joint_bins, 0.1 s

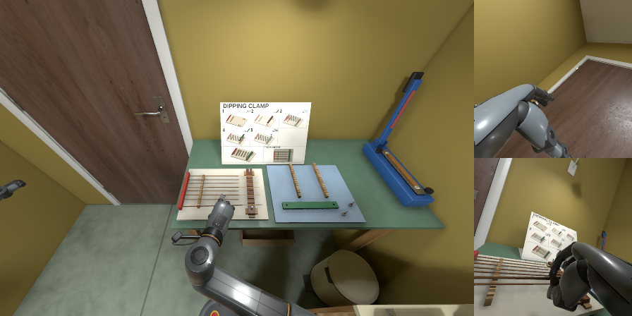R joints 1 4 -67 91 -73 -83 112, 453 61 75, 65 3 -76, 67 -50 55, 0, tips 17 39 106, 24 51 108, 6 45 66, -13 42 58. L joints -63 18 43 139 -103 -12 -121, 340 484 393, 99 -10 10, -8 -97 -24, 96, tips 17 13 122, 29 -106 123, 6 -107 125, -18 -107 121. Torso joints 711. Base. Head 0 46. Camera 156 0 648, 69 0 -73, 0 -100 0

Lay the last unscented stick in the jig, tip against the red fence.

128 122 133 128 137 127 118 0 128 128 128 128 128 128 128 128 128 128 128 128 128 128 128 128 128 128 128 255 128 128 128 128 128 128 128 128 128 128 128 128 128 128 128 128 128 128
